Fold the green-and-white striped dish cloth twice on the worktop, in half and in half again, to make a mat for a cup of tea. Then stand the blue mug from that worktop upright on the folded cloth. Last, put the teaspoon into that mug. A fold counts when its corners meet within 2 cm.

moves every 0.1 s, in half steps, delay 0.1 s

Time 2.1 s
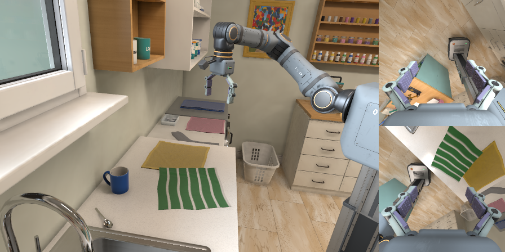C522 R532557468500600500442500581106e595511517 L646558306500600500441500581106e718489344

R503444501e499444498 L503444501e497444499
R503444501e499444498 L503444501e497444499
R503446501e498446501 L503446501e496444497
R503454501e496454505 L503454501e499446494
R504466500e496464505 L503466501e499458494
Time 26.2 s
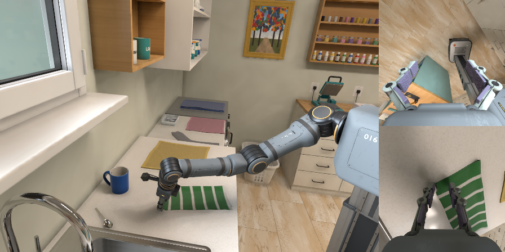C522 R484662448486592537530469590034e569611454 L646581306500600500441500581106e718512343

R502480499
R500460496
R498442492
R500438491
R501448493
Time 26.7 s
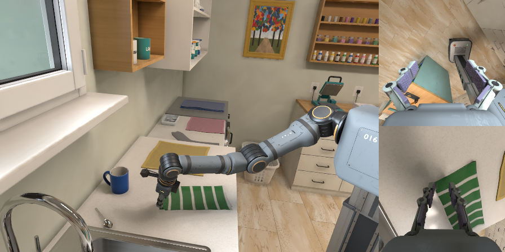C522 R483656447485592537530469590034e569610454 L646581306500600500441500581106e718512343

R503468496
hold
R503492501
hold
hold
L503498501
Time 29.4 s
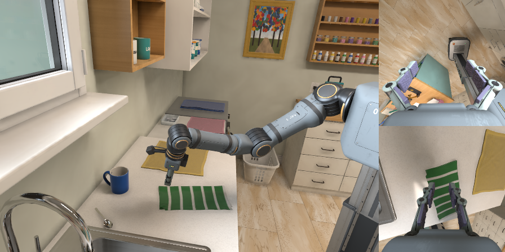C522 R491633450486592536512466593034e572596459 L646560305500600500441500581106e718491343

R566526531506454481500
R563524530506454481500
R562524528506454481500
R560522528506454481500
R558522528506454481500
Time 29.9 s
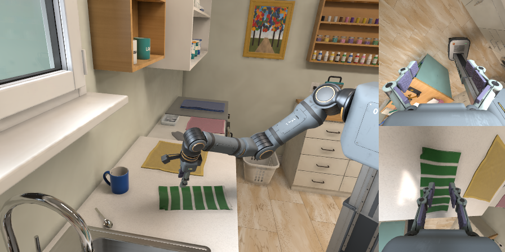C522 R504638455485593534478463590034e581606472 L646560305500600500441500581106e718491343

R555522528506454481500
R555522528506454481500
R554522526506454481500
R551520525506454481500
R551518525506456481500
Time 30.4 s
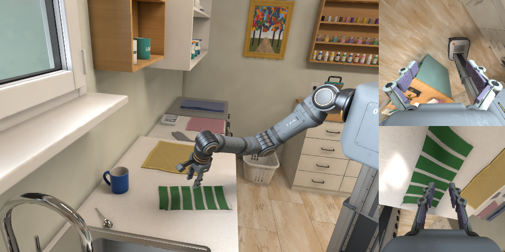C522 R514643461486593534446464576034e588609484 L646560305500600500441500581106e718491343

R549518524506456481500
R549518524506456481500
R548518522506456481500
R548518522505456479500
R545518522505456479500
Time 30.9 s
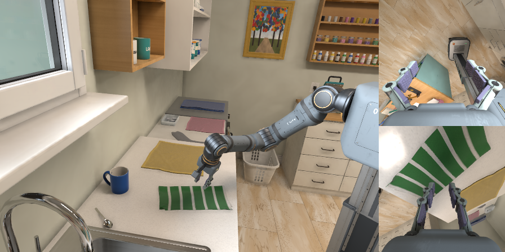C522 R524647465487593534421469554034e593609495 L646560305500600500441500581106e718491343

R545518522505456479500
R545516522505456479500
R545516522505456479500
R545516522504456478500
R542516521504456478500
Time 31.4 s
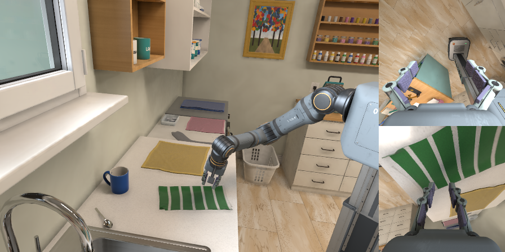C522 R532651469489594533405480526034e597606505 L646560305500600500441500581106e718491343

R542514519503456476500
R540514520503458476500
R539512518504460478500
R532510515502468483500
R524508512502476487500
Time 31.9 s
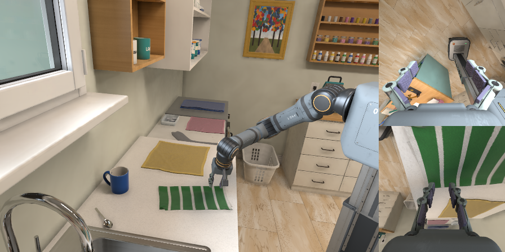C522 R540654473494594534400496496034e599601512 L646560306500600500441500581106e718491343

hold
hold
hold
hold
R504506500
R505518502
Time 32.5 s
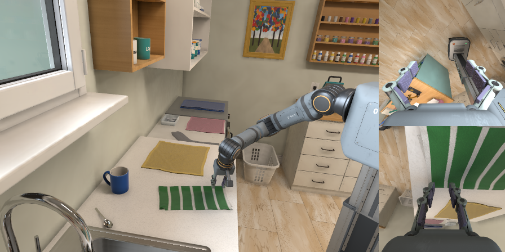C522 R542655474496594534401500488034e600600514 L646560305500600500441500581106e718491343

R507532501
R507542501499498498500
R505540502
R505532502
R502518504
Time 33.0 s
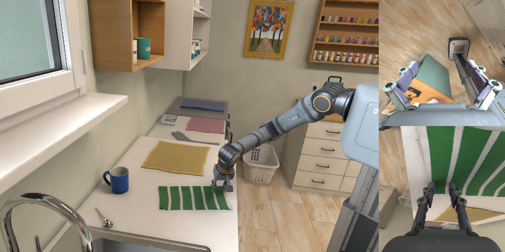C522 R543662474496594534401501487034e603604512 L646560306500600500441500581106e718491343

R500508509499498503500
R497502515498494501500
R495500521498490501500
R492498524500488500500
R492498524500490500500
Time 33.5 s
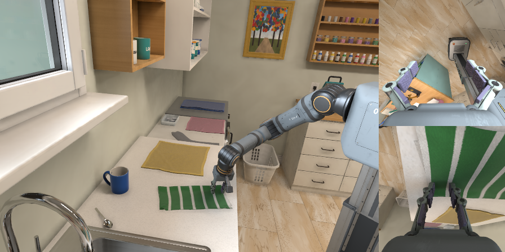C522 R543664476495594533401500484034e604603513 L646560305500600500441500581106e718491343

R492494520500492500500
R496486513
R497466508
R499450503
R498444501
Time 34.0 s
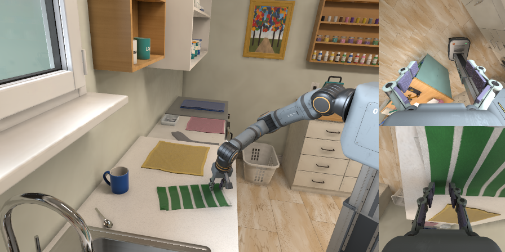C522 R541661479493594533402500480034e602597518 L646560306500600500441500581106e718491343

R500452500
R501468502
hold
hold
hold
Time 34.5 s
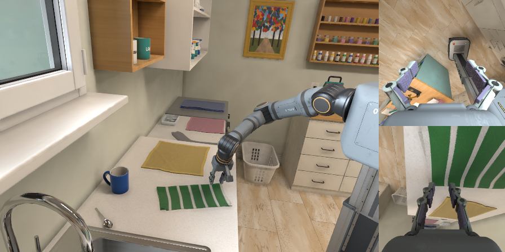C522 R541654479493594533402500480034e597587522 L646560306500600500441500581106e718491343

R503498501
hold
R503494501 L503496501
R503480501e503490496 L503482501e499482498
R503462501e503470496 L503464501e499464498
R503442501e500450500 L503444501e498446501
R503430501e495432503 L505432502e497440504
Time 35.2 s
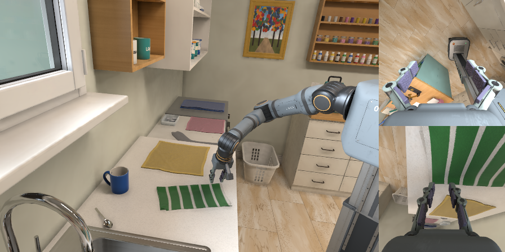C522 R541651479494594533402500480034e596585522 L646556306500600500441500581106e718488343

R503430501e495430503 L505432502e496438505
R503434501e498438501 L504434500e496440502
R504444503e504452498 L503444501e496442497
R503458501e510470493 L502458499e499450494
hold
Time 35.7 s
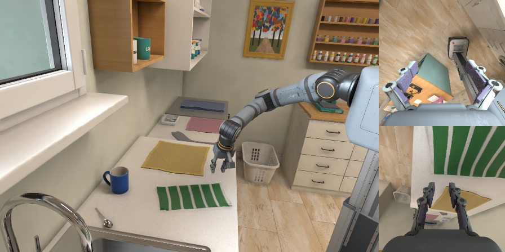C522 R541638479494594533402500480034e596572522 L646544306500600500441500581106e718476343

hold
hold
hold
R506506503
R511520503498500501497
R519542506496502500500
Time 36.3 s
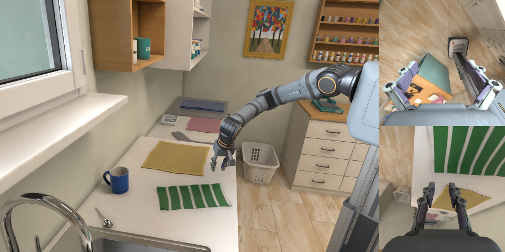C522 R541637479494594533402500480034e597570522 L646542305500600500441500581106e718473343

R526562507493504499493
R533580507493506499500
R536590508491506500500
R536590508491506500500
R532582506493506499497
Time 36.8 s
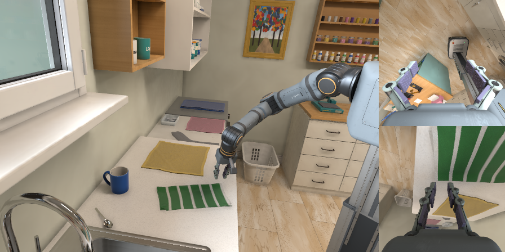C522 R545649480495595530402500482027e603576521 L646542306500600500441500581106e718473343

R524566503496504500500
R515548503
R507530501498500501500
R504518500
hold
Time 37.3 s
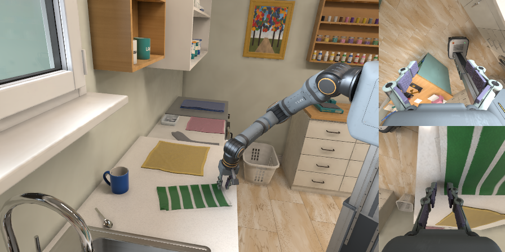C522 R549663481496596527401500485024e611584518 L646542305500600500441500581106e718473343

R503502501
R498498501
R494498501500500500492
R491498500
R490498498500500500476
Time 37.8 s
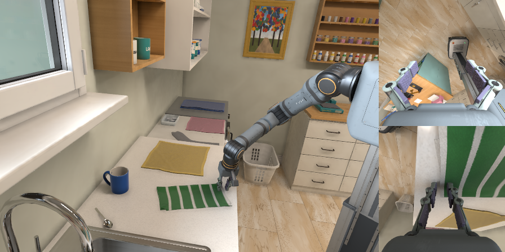C522 R549664481496596526401500485024e611585517 L646542305500600500441500581106e718473343

R490498498
R490500498
R493500499
R496500500
hold
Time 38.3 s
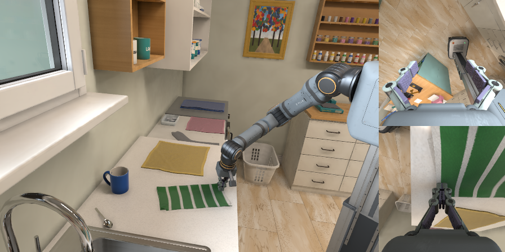C522 R547664481496596526401500485000e610587515 L646542305500600500441500581106e718473343

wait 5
R500498500
hold
hold
hold
R503494501
R503490501498500501510
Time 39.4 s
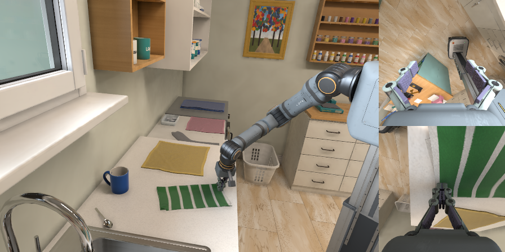C522 R546664481496596526401500485000e610587514 L646542305500600500441500581106e718473343

R505486502499500503508
R510484502499502507514
R513486502499502512500
R517490502498500514516
R518496504498500514500
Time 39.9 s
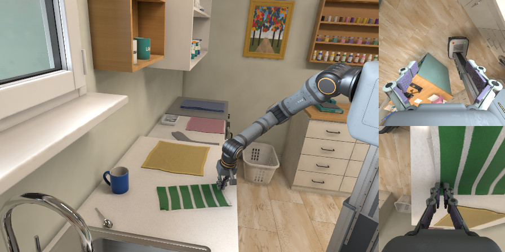C522 R547662481493596526401497485009e610584517 L646542305500600500441500581106e718473343

R517500502498500513505
R514508502498500510500
R510512502
R507514501497500504500
R504510500
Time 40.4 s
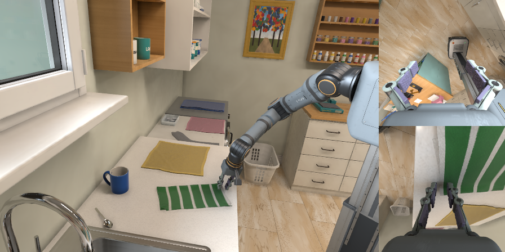C522 R550663481485596525402488485024e613581521 L646542306500600500441500581106e718473343

R503506501
hold
R498502501
R495502498500500500492
R490500498
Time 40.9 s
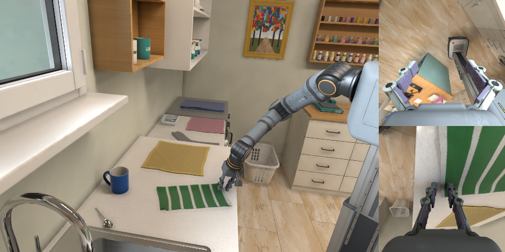C522 R550664481484596524402488485024e613582521 L646542305500600500441500581106e718473343

R487500498501500502476
R487500500
R488498499
hold
R496498500
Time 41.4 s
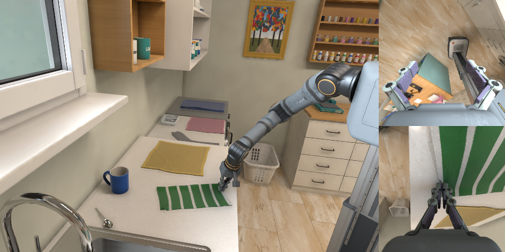C522 R547664481484596524402487485001e613584519 L646542305500600500441500581106e718473343

hold
hold
hold
hold
hold
